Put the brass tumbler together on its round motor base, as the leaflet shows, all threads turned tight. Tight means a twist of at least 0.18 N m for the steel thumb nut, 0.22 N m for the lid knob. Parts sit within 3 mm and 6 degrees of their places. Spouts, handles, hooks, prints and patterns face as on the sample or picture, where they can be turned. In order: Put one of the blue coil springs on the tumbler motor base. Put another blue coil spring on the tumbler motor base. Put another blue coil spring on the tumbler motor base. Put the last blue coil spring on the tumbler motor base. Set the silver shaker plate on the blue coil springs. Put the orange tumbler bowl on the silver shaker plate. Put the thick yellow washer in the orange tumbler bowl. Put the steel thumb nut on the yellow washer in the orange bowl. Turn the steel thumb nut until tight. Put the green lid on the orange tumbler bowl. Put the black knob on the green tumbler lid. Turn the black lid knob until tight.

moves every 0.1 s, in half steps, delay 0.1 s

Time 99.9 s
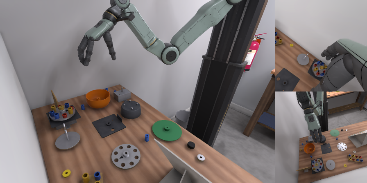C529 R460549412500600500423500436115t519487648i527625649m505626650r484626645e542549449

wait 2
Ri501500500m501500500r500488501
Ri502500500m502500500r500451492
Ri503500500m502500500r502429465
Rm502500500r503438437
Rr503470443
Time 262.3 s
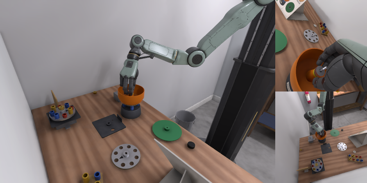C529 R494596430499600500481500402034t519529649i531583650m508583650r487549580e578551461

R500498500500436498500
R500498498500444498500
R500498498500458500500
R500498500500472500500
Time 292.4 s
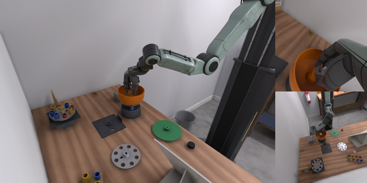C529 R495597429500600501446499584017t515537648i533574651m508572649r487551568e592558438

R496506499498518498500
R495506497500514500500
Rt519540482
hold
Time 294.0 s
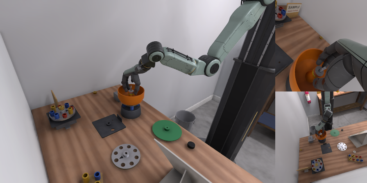C529 R495596429500600500426500568038t519527649i532585650m508585649r487550573e596562442

Ri499499500r500499506
Rr500499504
R502498502t500501500r500499502
R502492502t500499500i500501500m500502500
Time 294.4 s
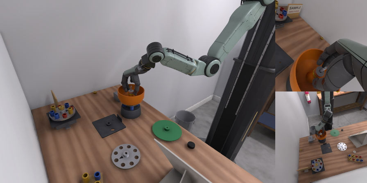C529 R494596429500600500426500568037t519528649i531584650m508584649r487549579e597562442

R502478500r500500501
R505456493
R516430485
R527414479
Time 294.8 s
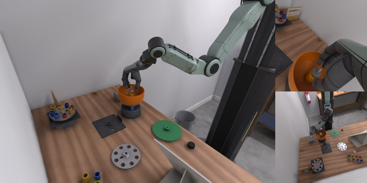C529 R496589428500600500426500568039t519527649i531585650m508586649r487549580e596562442

R536410474
R543428466
R550464461502498498500
R557506454502498498500
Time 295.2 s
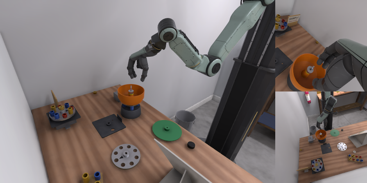C529 R506572421499600500426499567039t519527649i531585650m508586649r487549580e596561436

R563544451
R565568451500498500500
R561578453
R559580456
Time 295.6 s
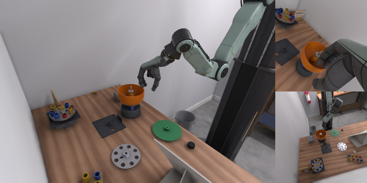C529 R518583411499600501425499566039t519527649i531585650m508586649r487549580e606565435

R556582456500498500500
R556584456
R556584456500498500500
R554584459
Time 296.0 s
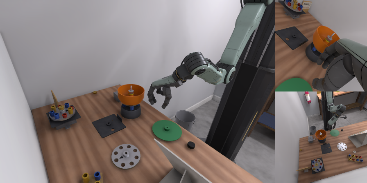C529 R530601401499600501425498566039t519527649i531585650m508586649r487549580e618570437

R550580461500500500500
R543568468
R529548477500498500500
R516526487
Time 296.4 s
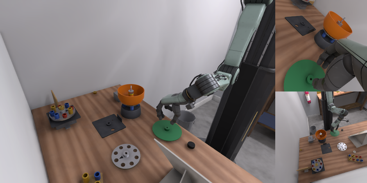C529 R541618393498600502424497565039t519527649i531585650m508586649r487549580e626573438

R508510497
hold
hold
hold
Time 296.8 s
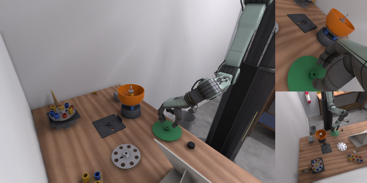C529 R542620393498600502424497565039t519527649i531585650m508586649r487549580e626573439

hold
R498500498
hold
R500498498
hold
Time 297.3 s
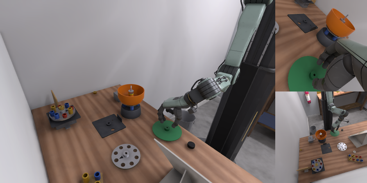C529 R542620392498600502424497565039t519527649i531585650m508586649r487549580e626573438

hold
hold
R500508500
R500518502
R500528502
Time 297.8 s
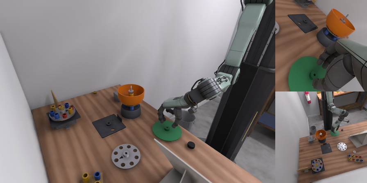C529 R542621392498600502424497565039t519527649i531585650m508586649r487549580e626573438

R500532500
R500526500
R500516500
R500508500
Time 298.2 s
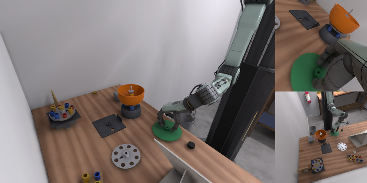C529 R542626392498600502424497565039t519527649i531585650m508586649r487549580e626573439

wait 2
Rt500502500i500499500m500499500
Rt500505500i500496500m500496500
hold
Rt500504500i500496500m500496500
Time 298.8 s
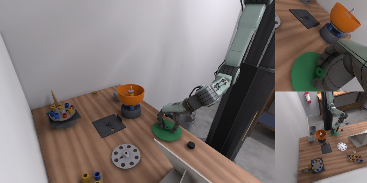C529 R542627392498600502424497565037t519528649i531584650m508585649r487549580e626573439

Rt500504500i500496500m500496500
Ri500496500m500496500
Rt500504500i500496500m500496500
Rt500504500i500496500m500496500
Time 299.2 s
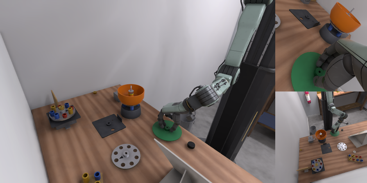C529 R542627392498600502424497565026t519534649i531579650m508580650r487549580e626573439

Ri500496500m500496500
Rt500504500i500496500m500496500
Rt500499500i500496500m500501500
Rt500503499i500499499m500499499
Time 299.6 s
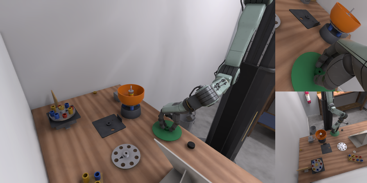C529 R542627392498600502424497565019t519536649i531574650m508575650r487549580e626573439

Rt501511497i499497499m500496498r500500497
Rt502515496i499496498m500493498r500500496
R500498500t501511497m500495499
R500486500t501511497i499494498m499494498r500500497
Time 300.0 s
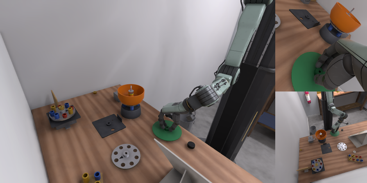C529 R542628392498600502424497565017t520538648i531574650m508575649r487549578e626573439

R500470500r500500497
R500446500r500500497
R500426502r500500497
R497410505t501513497m500493498r500501497
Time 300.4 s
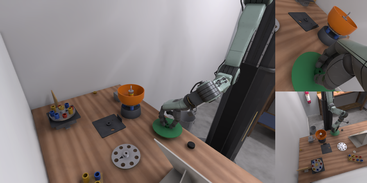C529 R542621392498600502424497565017t519539648i531574649m508575649r487549574e626573439

R489404508t501515496i499493498m500492497r500501497
R475406518t502516495i499492498r500501497
R458412529t502517494m500491496r500501497
R448424539t502518494i498491497m500490496
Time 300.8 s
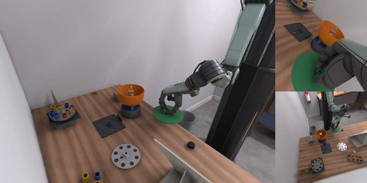C529 R539600394498600501424497565016t519539648i531574649m508575650r487550570e623571436

R439432547i498491497r500501498
R436438551
R434442552
R430446554
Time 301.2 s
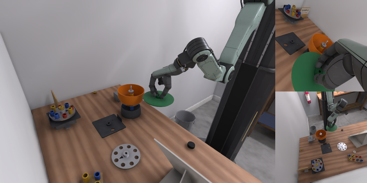C529 R524583406499600501424498565016t519539648i531573649m508575649r487551567e610567434

R428454555
R424472557
R423490560
R427510559
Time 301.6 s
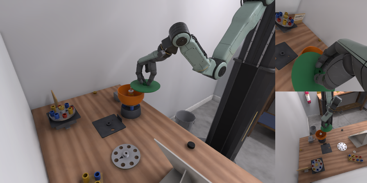C529 R510575417499600502424498565016t519539648i531573649m508575649r487551567e601563436

R434522552
R453522536
R473516521
R489510508
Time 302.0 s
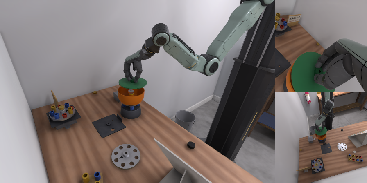C529 R496578428499600502424498565016t519539648i531573649m508575649r487551567e594560440

hold
hold
hold
R500500500
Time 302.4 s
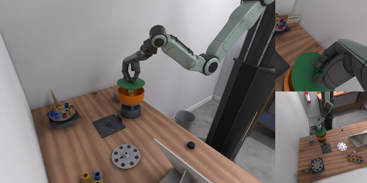C529 R494579429498600502424498565016t519539648i531573649m508575649r487551567e593560440

R500504500
R502514498
R502522498
R500524500
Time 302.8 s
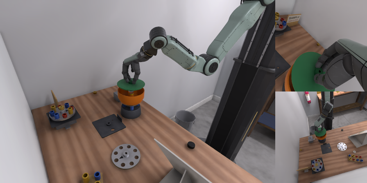C529 R494582429498600502424498565016t519539648i531573649m508575649r487551567e594560440

R500526500
R500528500
R500526500
R500522500
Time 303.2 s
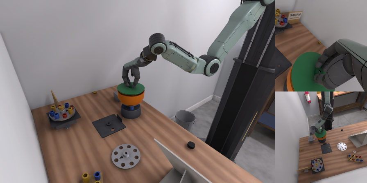C529 R494588429498600502424498565016t519539648i531573649m508575649r487551567e596562441

R500514500
hold
hold
R500502500t501509498i499496499m500495498
Rt499500500i500499500m500499500
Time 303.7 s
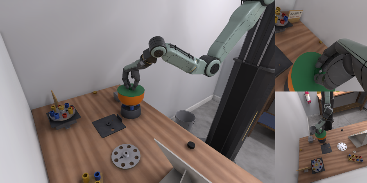C529 R494590429498600502424497565019t519537649i531574650m508576650r487551567e597562441

Rt500499500i500501500m500501500
hold
Rt500500499i500501500m500501500
Rt500499500i500502500m500501500
Rt500495500i500506500m500505500r500500501
Rt500490500i500510500m500510500r500498506
Rt501485500i500511500m500512500
Rt501484500i500508500m500508500r500499506
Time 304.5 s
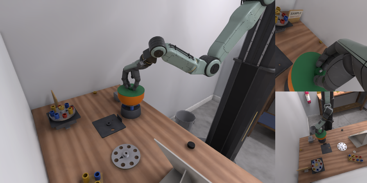C529 R494590429498600502424498565032t519531648i531582650m508583650r487550570e597562441

Rt501487500r500499507
Ri500502500
Rr500499505
Rt500499500r500500502
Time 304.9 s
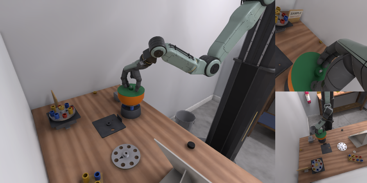C529 R494590429498600502424498565051t520518648i531588650m508589650r487548578e597562441

Rt500501500
Rt499503501
R500494500t499504501
R502480500t499505501
R507464495t500504500
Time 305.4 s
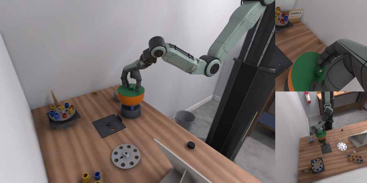C529 R494590429498600502424498565050t519519649i531589650m508589650r487548580e597562441

R516452485500498500500t500503500
R534462470500494498500
R555486452500486498500
R569510442500478500500
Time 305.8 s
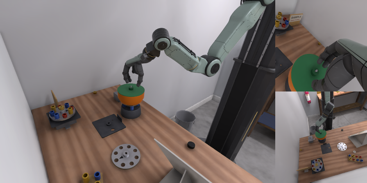C529 R498581425498600502423498563046t519523649i531589650m508589650r487548580e597562440

R573522437500470500500
R571526437500466498500
R571526439500464498500
R571528439498464498500
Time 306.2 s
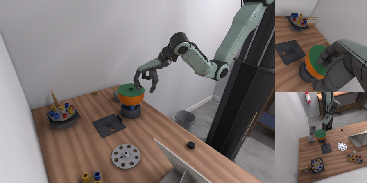C529 R514585412498600502411497545046t519523649i531589650m508589650r487548580e610568440

R569528440498464498500
R571528439500464498500
R571528439500466498500
R569530440498466498500
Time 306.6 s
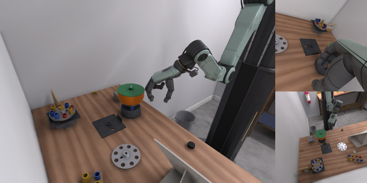C529 R530591398498600501402498519046t519523649i531589650m508589650r487548580e622573443

R567534440498464498500
R565544442500464498500
R562550445500466498500
R558558450498466498500
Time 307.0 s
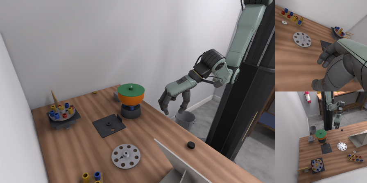C529 R547600383499600501401499489046t519523649i531589650m508589650r487548580e634576448

R557564452498464498500
R553564455498464498500
R549564455498466498500
R540556463498472498500
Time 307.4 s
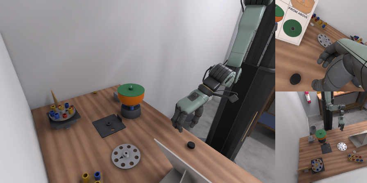C529 R560614373499600501407499462046t519523649i531589650m508589650r487548580e640577453

R526540475500482498500
R514522487500490498500
R505508495
hold
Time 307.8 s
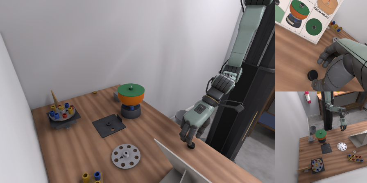C529 R565621368500600501413500451046t519523649i531589650m508589650r487548580e641577454

hold
R500510502
R500520500
R498528500
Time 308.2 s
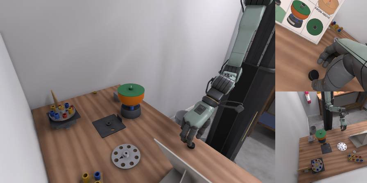C529 R565623368500600500413501451046t519523649i531589650m508589650r487548580e641577454

R498534500
R500530502
R500518500
R500508500
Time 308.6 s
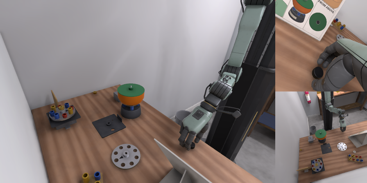C529 R565629368501600501413501451046t519523649i531589650m508589650r487548580e641577454

hold
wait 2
Rt500504500i500497500m500497500
Rt500505500i500496500m500495500
Rt500505500i500496500
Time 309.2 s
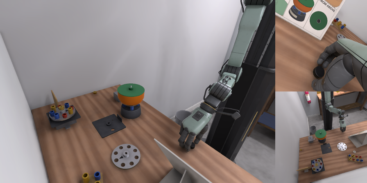C529 R565630368500600500413500451045t519524649i531588650m508588650r487548580e641577455

Rt500505500i500496500m500495500
Rt500505500i500496500m500495500
Rt500505500i500496500m500495500
Rt500505500i500496500m500495500
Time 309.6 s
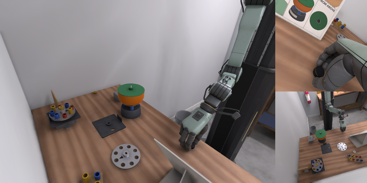C529 R565630368500600500413500451031t520531649i531582650m508581650r487548580e641577455

Rt500502500i500496500m500499500
Rt500500499i500496500
Rt500506499i499499500m500498499
Rt501511497i499498499m500495498r500500497
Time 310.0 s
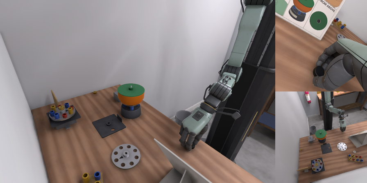C529 R565630368500600500413500451029t520531649i531579650m508580650r487548580e641577455

Rr500500496
R500492500i500497499
R500478500500498500500i500495499r500500496
R493460505500494500500m499495498
